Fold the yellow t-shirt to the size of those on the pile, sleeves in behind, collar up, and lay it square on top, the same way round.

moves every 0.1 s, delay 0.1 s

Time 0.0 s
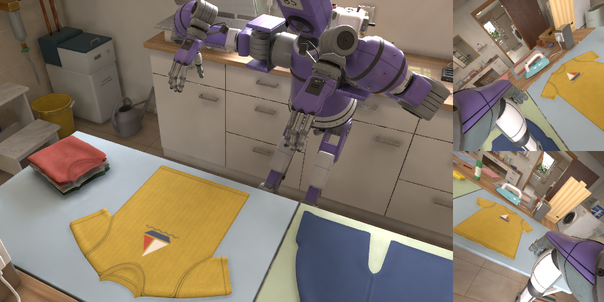C538 R469648536500600500442500419096t515488623i521606624m504606625r487607622e458636618 L544633441500600500558500581096t515512623i521394624m504394625r487393622e624622463

hold
B504502496
B516508485
B530514470
B542519458
B549522452
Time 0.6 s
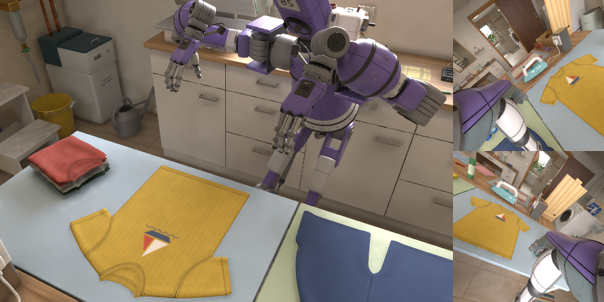C538 R465648535500600500437499422096t515488623i521606624m504606625r487607622e459636617 L534632435500600500563500578096t515512623i521394624m504394625r487393622e618622455

B550522452
B543520458
B531514470
B515507485
hold
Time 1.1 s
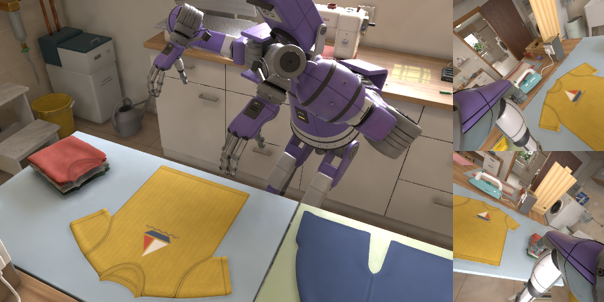C538 R454648527500600500426500432096t515488623i521606624m504606625r487607622e460636611 L507633419500600501574499568096t515512623i521394624m504394625r487393622e591622426

B499500500
B500500499
B503501497
B504502496
B505503496
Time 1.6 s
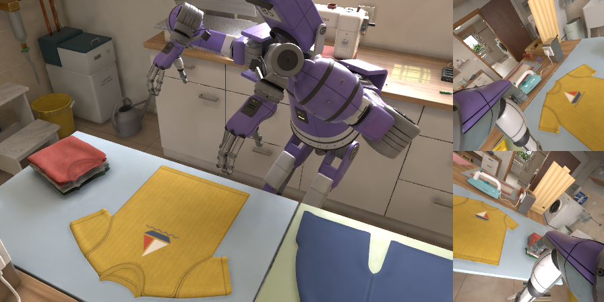C538 R453648529500600500426500433096t515488623i521606624m504606625r487607622e460636611 L507633420500600500574500567096t515512623i521394624m504394625r487393622e589622425

B505503495
B506503494
B507503493
B508503493
B508504492
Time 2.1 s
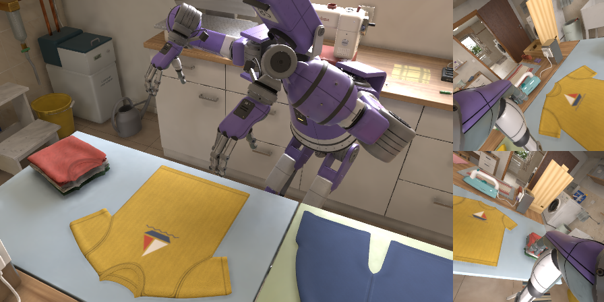C538 R452648528500600500425500434096t515488623i521606624m504606625r487607622e460636610 L503633418500600500575500566096t515512623i521394624m504394625r487393622e586622422

B508504492
B508504491
B509505491
B510505490
B510505491
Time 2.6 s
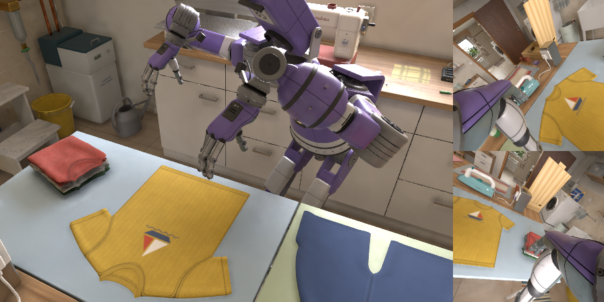C538 R449648527500600500422500437096t515488623i521606624m504606625r487607622e460636609 L497633416500600500578500563096t515512623i521394624m504394625r487393622e580622417

B510505490
B510505490
B510505490
B510505490
B510505490
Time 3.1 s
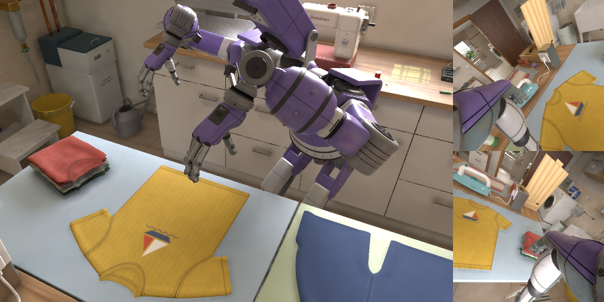C538 R446648526500600500420500440096t515488623i521606624m504606625r487607622e460636607 L490633413500600500580500560096t515512623i521394624m504394625r487393622e573622411

B509504491
B509504491
B509504491
B509504491
B508504492
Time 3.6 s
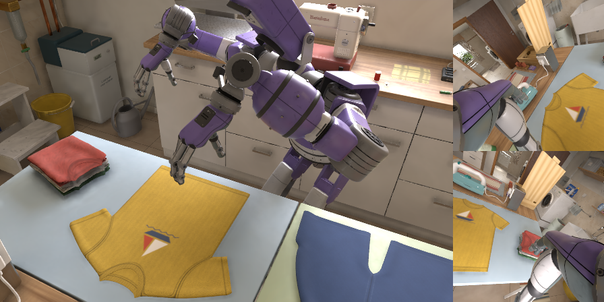C538 R444648526500600500418500442096t515488623i521606624m504606625r487607622e460636606 L483633411500600500582500558096t515512623i521394624m504394625r487393622e566622406

B507504493
B507504493
B506503494
B506502494
B505502495
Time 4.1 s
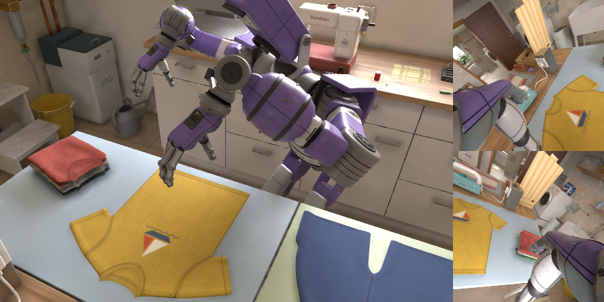C538 R442648525500600500417500445096t515488623i521606624m504606625r487607622e460636605 L478633409500600500583500556096t515512623i521394624m504394625r487393622e561622402

B504502496
B503502497
hold
B501501499
hold
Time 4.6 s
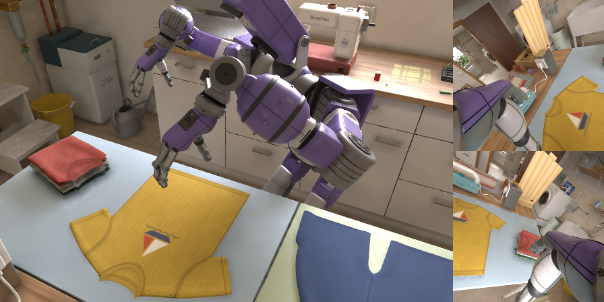C538 R441648525500600500416500446096t515488623i521606624m504606625r487607622e460636605 L476633409500600500584500555096t515512623i521394624m504394625r487393622e558622401

hold
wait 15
R501500499 L500501500m500501500r500501500
R505502492500503500500t500506501i500494501m500494500r500494500 L498506498500503500500t500494501i500506501m500506500r500506500
R509504484500506500500t500511501i500489501m500488500r500488500 L497512496500505500500t500489501i500511501m500512500r500512500
R513507478500508500500t500511501i500488501m500488500r500488500 L496517493500507500500t500488501i500512501m500512500r500512500
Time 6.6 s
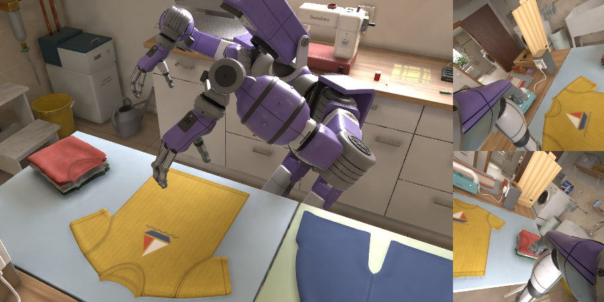C538 R442649523500600500415500448096t515491624i521602625m504603625r488603622e459636603 L475634409500600500585500552096t515509624i521398625m504398625r488397622e558623400

R515508476500509500500t500512500i500488500m500488500r500488500 L495520492500508500500t500487500i500512500m500512500r500512500
R517509474500510500500t500512500i500489500m500488500r500488500e481492465 L494522492500510500500t500488500i500511500m500512500r500512500
R519511473500511500500t500512500i500489500m500488500r500488500e483485464 L493523492500510500500t500488500i500511500m500512500r500512500
R520512472500512500500t500504500i500499500m500499500r500494500e487480462 L493525492500511500500t500495500i500501500m500501500r500506500
R521514471500512500500t501516499i500492500m500496500r500495500e489477459 L493526491500512501500t501483499i500508500m500504500r500505500
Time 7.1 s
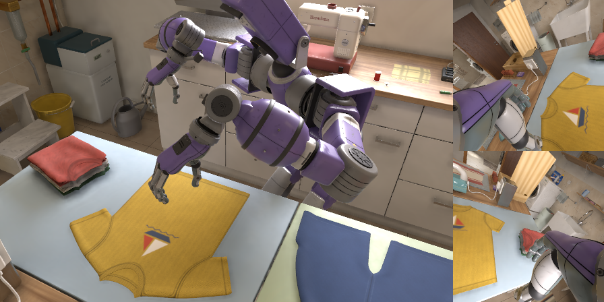C538 R451653509500600500407500464058t515510624i521583626m504583625r488583622e449633587 L472645405500600500593500538057t515489624i521417626m504417625r488417622e560629399

R522517470500513500500t500503500i500496500m500496500e492475453 L493529490500512500500t500498500i500504500m500504500
R524518471500513500500t500502500e495475452 L493529490500512500500t500492499i500507499r500502500
R524518472500513500500e499475450 L492528490500512501500t499505500i500500499m500502500
R525520473500513500500e503476448 L492531490501513501500i500499500
R526520474500513500500e508475448 L492530489500513500500
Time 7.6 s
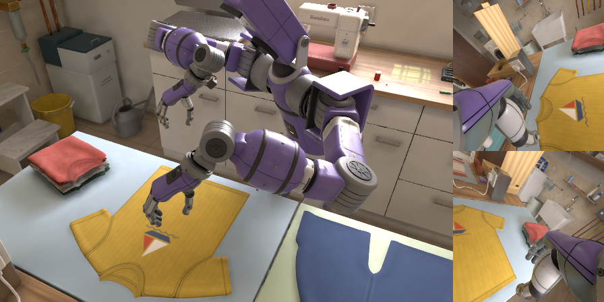C538 R463663494500600500401500487050t515515624i521579626m504580625r488580622e445620562 L468660400500600500599500516046t515483624i521422625m504421625r488420622e562637398

R527522475500514499500e513476447 L492532489500514500500
R528523477499514499500e517477449 L492531490500514500500
R527524480499513500500e518487450 L492531490500513500500
R526524482500513500500 L492530490500512501500
R526526483500512500500 L491529490500513501500
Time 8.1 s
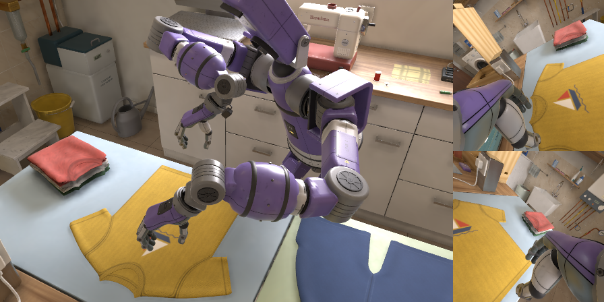C538 R477675482500600500401500511050t515515624i521579626m504580625r488580622e452609535 L464677394500600500600500491050t515486624i521421625m504421625r488420622e559644398

R525527484500511500500 L492528490500512500500
R524528486500511500500 L493527492499511500500
R523527488500510499500 L493525492499511500500
R522527489499509499500 L494524492500511500500
R520525491499509500500e511527475 L494522493500510500500
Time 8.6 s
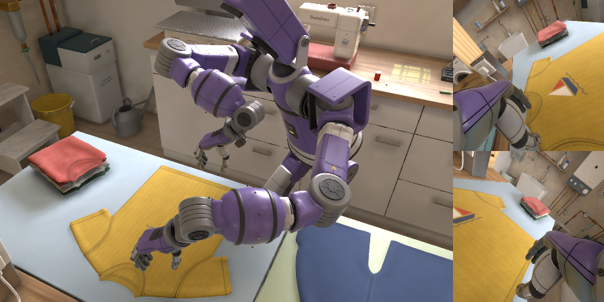C538 R490689474500600501405500531050t515515624i521579626m504580625r488580622e460617512 L460691389500600500595500470050t515486624i521421625m504421625r488420622e552651400

R518524492500508500500e507539480 L494520493500508500500e485505506
R516522494500507500500e504541485 L495518494500508500500
R513518495500506500500e508528487 L496514494499506500500
R508511497e505513493 L498509497499504500500
hold
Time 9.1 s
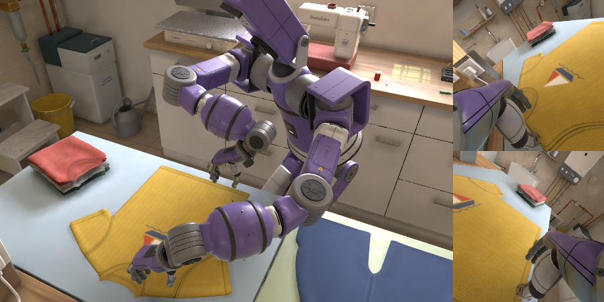C538 R498701471500600501410500544050t515515624i521579626m504580625r488580622e464634502 L457701386500600500590500457050t515486624i521421625m504421625r488420622e544654404

L500501500500500500500
R500499501
R500501501
R501505501500500501500 L501504501501500501500
R501509501501500502500e501513498 L501509502501500502500
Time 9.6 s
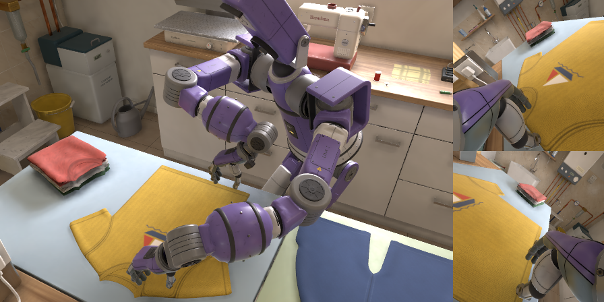C538 R498701471500600500410500544050t515515624i521579626m504580625r488580622e465635501 L457701386500600500590500456050t515486624i521421625m504421625r488420622e543654404

R501512501e500517499 L501512502
R500513500e501515499 L501513501
R500511500e501509499 L500512500
R500508500 L500508500
R500506500 L500505500
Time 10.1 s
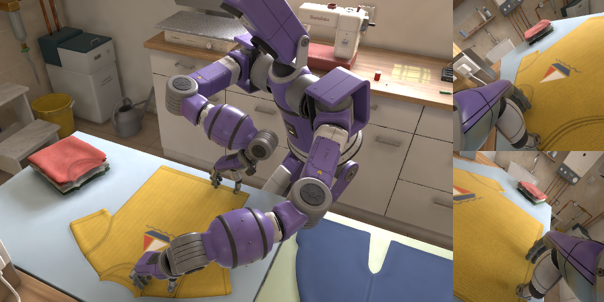C538 R499707471498600501410498544050t515515624i521579626m504580625r488580622e465641501 L457707387498600501590502456050t515486624i521421625m504421625r488420622e544657404

R500504500 L500504500
L500503500
R500501500 L500502500
R500501500
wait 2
R500501500 L500501500
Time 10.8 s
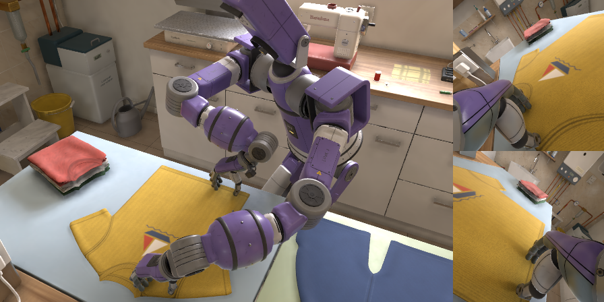C538 R498709471498600501410498544050t515515624i521579626m504580625r488580622e466642501 L457709387498600501590502456050t515486624i521421625m504421625r488420622e544658405

R500502500e499506501 L500502500
R500502500t500499500 L500502500
R500502500 L500502500
hold
R500502500t499498500
Rt500502500i500497500m500497500r500497500 Lt500497500i500503500m500503500r500503500
Rt500504500i500495500m500495500r500495500 Lt500495500i500505500m500505500r500505500
R499501501i500494500m500495500r500495500 L499501500i500505500m500505500r500505500
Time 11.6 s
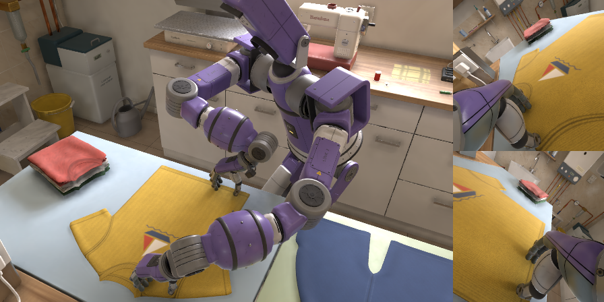C538 R499709471498600501410498544049t515515624i521579626m504579625r488579622e465644501 L457709387498600501590502456050t515486624i521421625m504421625r488421622e544658405

R498501501t500504500i500494500m500495500r500495500 L498501501t500495500i500505500m500505500r500505500
R497502501t500504500i500494500m500495500r500495500 Lt500496500i500505500m500505500r500505500
Rt500504500i500494500m500495500r500495500 Lt500496500i500505500m500505500r500505500
R498502501t500504500i500493500m500495500r500495500 L499502500t500496500i500505500m500505500r500505500
R498502501t500504500i500493500m500495500r500495500 L498502501t500496500i500505500m500505500r500505500
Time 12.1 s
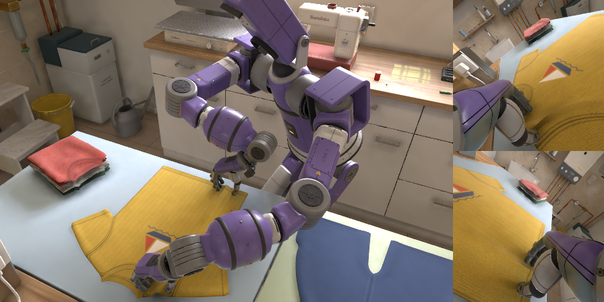C538 R498709471498600501410498544037t515519624i521570626m504571625r488571622e465644501 L457709387499600501590502456036t515480624i521429625m504429625r488429622e544658405

R498502501t500505500i500493500m500495500r500495500 L498501501t500496500i500505500m500505500r500505500
R498502501t500505500i500493499m500495500r500495500 L498501501t500496500i500506500m500505500r500505500
R498502501t500505500i500493499m500495500r500495500 L498502500t500496500i500506500m500505500r500505500
R498502501t500505500i500493500m500495500r500495500 L498502500t500495500i500506500m500505500r500505500
R498502501t500505500i500495500m500495500r500495500 Lt500495500i500506500m500505500r500505500
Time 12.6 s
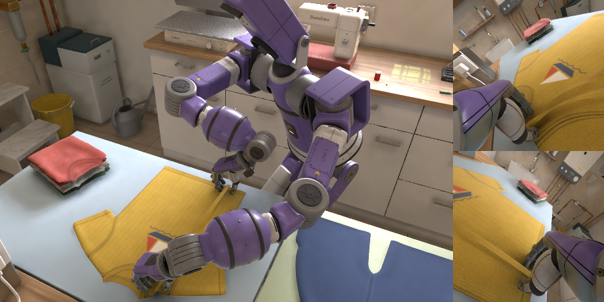C538 R497709472498600501410498544023t515523624i521560625m504563625r488563622e464644502 L456709387498600501590502456024t515475624i521437626m504437625r488437622e543658405

R498502501t500506500i500495500m500495500r500495500 L499502500t500495500i500506500m500505500r500505500
R498502501t500506500i500494500m500495500r500494500 L499502500t500495500i500506500m500505500r500505500
R497502501t500506500i500494500m500495500r500494500 L498502500t500495500i500507500m500505500r500505500
Rt500506500i500493499m500495500r500494500 L498502500t500495500i500507499m500505500r500505500
R498502501t500506500m500495500r500494500 L499502501t499495500i500508498m500505500r500505500
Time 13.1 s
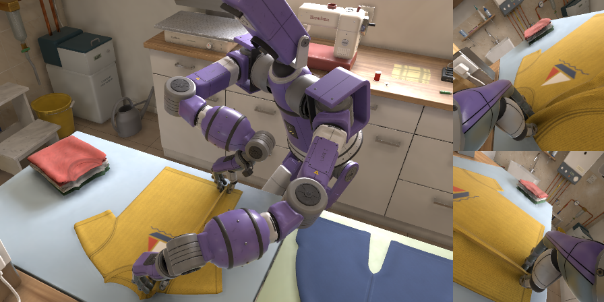C538 R497709472498600501410498544008t515530625i521552626m504555625r488555622e464643502 L455709388498600501590502456009t516469625i521445626m504444625r488444622e542658406

R498502501t500507500m500495500r500494500 L499502500t499494500m500505500r500506500
Rt500505500m500495500 L499502500t499493500m500506500r500506500
Rt501510497i499495498m500498498 Lt500491498i499504499m500503499
Rt502525490i498486494m500493496 Lt502475491i498514494m500507496
Rt504537482i497479490m501490494 Lt504462482i497522489m501511493
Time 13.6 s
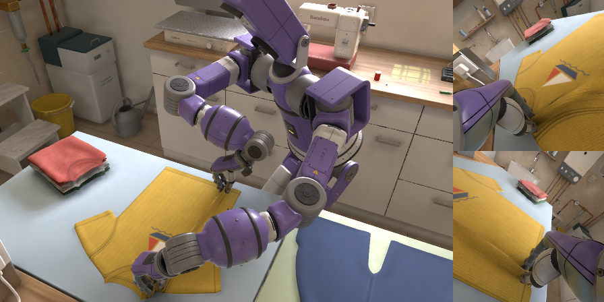C538 R496709472498600501410498544000t515534625i521550625m504549626r488547622e463643503 L455709388498600501590502456002t515466626i521449626m504450626r488453622e541658406

Rt505539480i497476488m501489495 Lt505458478i497524487m501513493
Ri496477488
Rm499490494
Ri497477488
R499501500t505539480
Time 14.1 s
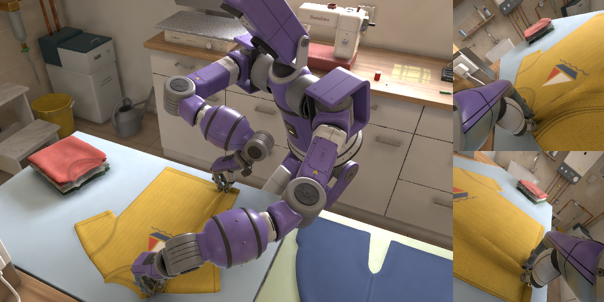C538 R496709472498600501410498544000t516536625i522549625m508548625r488547622e463643503 L455709388498600501590502456000t516465625i521450626m507450626r488453622e541658406

R498498501 L498498501501500501500
R496494502500500501500 L496494502501500502500
R494489503 L494489503501500503500
R493486504501500501500e498485503 L493485503501500504500
R493485504501500502500e498481503 L492484503502500504500
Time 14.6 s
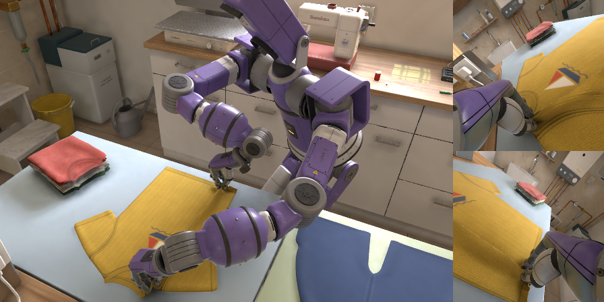C538 R494706473497600501410497544000t516536625i521549625m508548625r488547622e462642504 L453706389496600502590505456000t516465625i521450626m507450626r488453622e541658406

R492484504501500502500e496482505 L492484502502500504500
R492485504e497484505 L492485503502500503500
R493486504501500501500e499480504 L493486503502500503500
R494487503501500502500e500479503 L494487503501500503500
R495490503e502482502 L495490501501500503500
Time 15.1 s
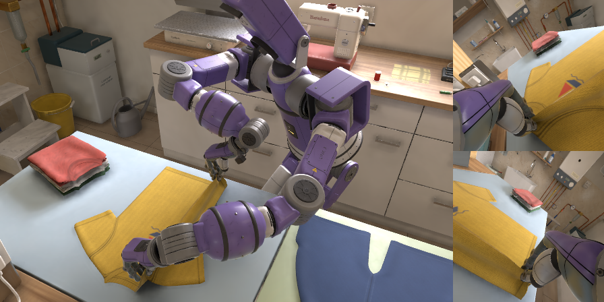C538 R490698476494600503410494544000t516536625i521549625m508548625r488547622e461632506 L449698391489599506589512456000t516464625i521450626m507450626r488453622e540656406

R497495501e500490502 L497495500
R499498500
hold
hold
hold
hold
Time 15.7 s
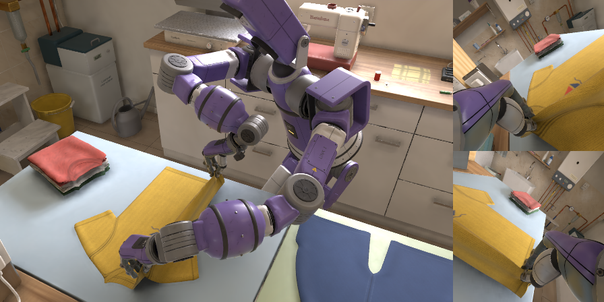C538 R489696476494600503410493544000t516536625i521549625m508548625r488547622e461627507 L447696391487599506589514456000t516464625i521450626m507450626r488453622e540655406

L500500500
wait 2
R497495502501500501500e502489501 L497495502501500501500
R494489504501500503500e505476502 L494489503501500502500
R491485505502500504500e507470503 L491485504501500504500
R490483505502500504500e508471504 L490484505502500504500
R489481505503500504500e509468506 L489481505503500505500
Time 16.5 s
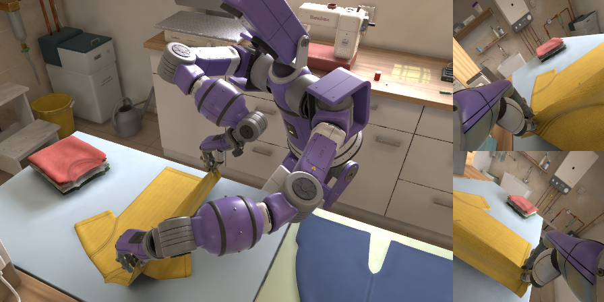C538 R486691478489599505411488544000t516536625i521549625m508548625r488547622e463619508 L445691392483598508588518457000t516464625i521450626m507450626r488453622e539654406

R488480506503500505500e511469506 L488480506503500505500
R488479506503500506500e512468507 L487478506502500506500
R487477507503500506500e514469508 L486477507502500506500
R487477507503500506500e509475510 L486478506503500506500
R487478507503500506500e504484510 L486478506503499505500
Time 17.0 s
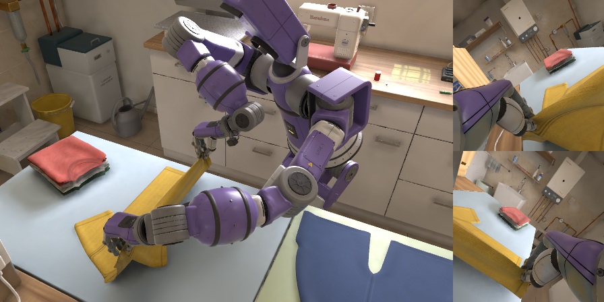C538 R479680481480597510412477543000t516536625i521549625m508548625r488547622e469602511 L438680396474596513586529458000t516464625i521450626m507450626r488453622e535651408

R487479506503500506500e502487510 L486478506502499505500
R487479506503500506500 L487479506502500506500
R488481506502500506500 L489481505502500505500
R489482506502500505500 L489482505502500505500
R491485505502500504500 L490485505502500504500
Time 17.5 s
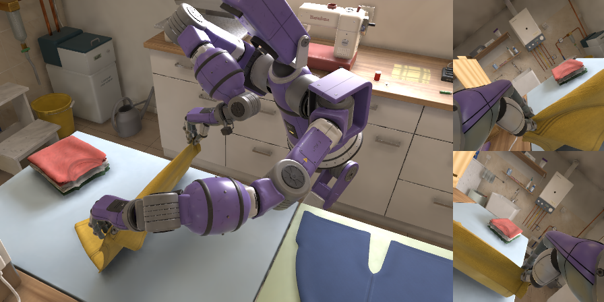C538 R472669484470594514415467541000t516536625i521549625m508548625r488547622e470595517 L431669399466592517583538460000t516464625i521450626m507450626r488453622e531648410

R493488503502500503500 L493488503502500503500
R496493502 L496493502501500502500
R498497501501500501500
hold
L500500499
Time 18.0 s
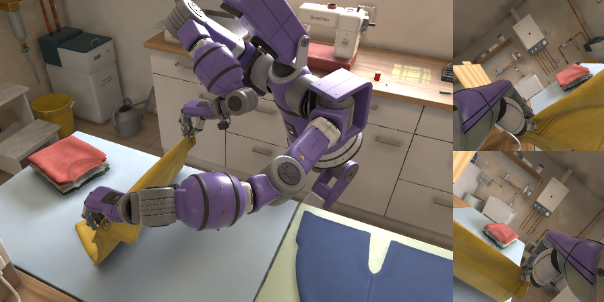C538 R469664486467593517416463540000t516536625i521549625m508548625r488547622e470593520 L428665400462591518581542460000t516464625i521450626m507450626r488453622e528646411

hold
hold
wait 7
R501505500 L500504500501500501500
R501510500 L501508500501500502500
R501512499 L501511499501500503500
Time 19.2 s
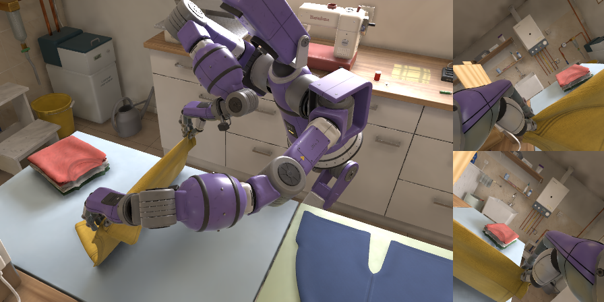C538 R470666486466593517416463540000t516536625i521549625m508548625r488547622e470593519 L428666400461590519581543461000t516464625i521450626m507450626r488453622e528647411

R502512499 L501511498501500503500
R503512499 L502511499501500502500
R505511498 L504511499501500501500
R510509495e501510488 L508510496
R515509493e499516485 L513510493
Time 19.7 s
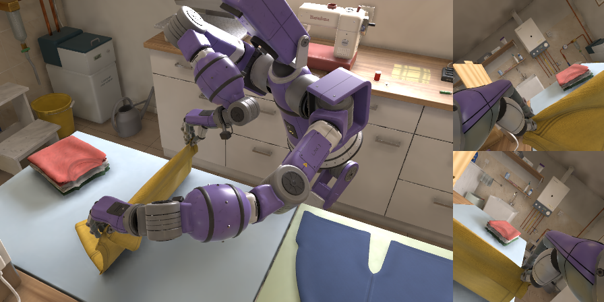C538 R471672485466593517417462540000t516536625i521549625m508548625r488547622e470597515 L429671400458588521579547461000t516464625i521449626m507450626r488453622e531652410

R516509492e500518484 L516510492
R515510493 L516511492
R514511494 L515511493
R514512494 L515512493
R513513494 L514513494e514506495
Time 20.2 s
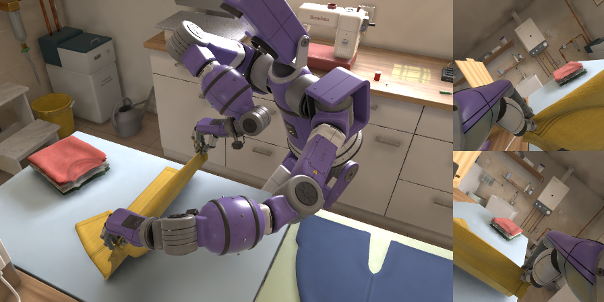C538 R479677481466593517417462540000t516536625i521549625m508548625r488547622e472604507 L437677396458588520580547461000t516464625i521450626m507450626r488453622e539657407

R512514494 L512515494e513506496
R510515495 L511516494e510507497
R510516495e504515488 L510517495
R509516495e504516488 L510515495
R509516496e504516489 L509516496
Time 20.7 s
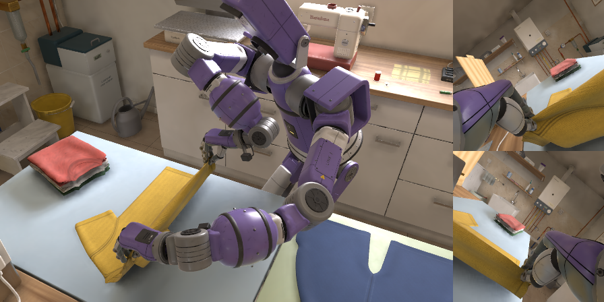C538 R485685478466593517416463540000t516536625i521549625m508548625r488547622e475610500 L443685393458588521579547461000t516464625i521450626m507450626r488453622e545660405

R508515497e504513491 L508516496
R507513497e504512492 L507515496
R506513497e503512493 L507512496
R506512497e504511493 L506512497
R505511498e502510495 L505511498
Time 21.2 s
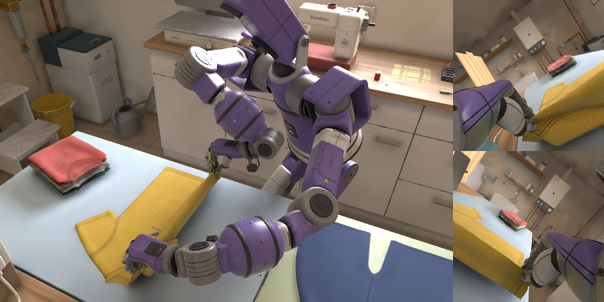C538 R489693476466593517417462540000t516536625i521549625m508548625r488547622e478617495 L447692391458588521580547461000t516464625i521450626m507450626r488453622e548664405

R504509498e501510496 L504509499
Re502506497 L502506499
hold
L500500500
hold
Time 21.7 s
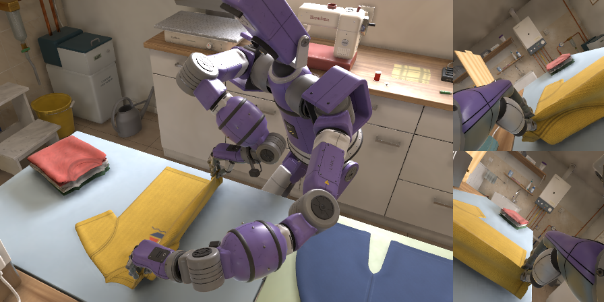C538 R490695476466593517417462540000t516536625i521549625m508548625r488547622e479621493 L448696390458588521579547461000t516464625i521450626m507450626r488453622e549666405

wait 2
R501504500499500500500 L501503500
R502507499 L502506499
R503508499500500499500e499509498 L503508498
R504507498499500498500e498509499 L503507498
R505506498499500497500e496510500 L505506498
